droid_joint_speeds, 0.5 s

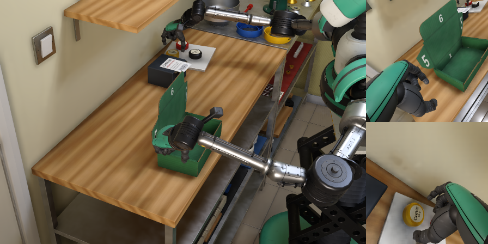R joints 62 48 -41 64 33 -65 30, 659 -489 905, 0 -16 -99, 91 -42 7, 50, tips 15 2 124, 15 91 125, 6 43 74, -10 40 66, -21 39 60. L joints 62 65 -44 85 107 -73 -27, 536 301 993, -12 -25 -96, -72 69 -8, 22, tips 15 -21 124, 15 -73 125, 7 -43 74, -10 -40 66, -22 -39 60. Torso joints 250. Base. Camera 407 1336 1863, 9 -80 -59, -99 -13 2

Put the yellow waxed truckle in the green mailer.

[0.00, -0.09, -0.02, -0.15, -0.05, 0.10, -0.01, 0.58, 0.000, 0.021, 0.000, 0.001, -0.017, 0.000, 0.000, 0.000, 0.000, 0.000, 0.000, 0.000, 0.000, 0.000, -0.002, 0.00, 0.00, 0.00, 0.00, 0.00, 0.00, 0.00, 0.77, 0.000, 0.000, 0.000, 0.000, 0.000, 0.000, 0.000, 0.000, 0.000, 0.000, 0.000, 0.000, 0.000, 0.000, 0.000, 0.000, 0.000, 0.000, 0.000]
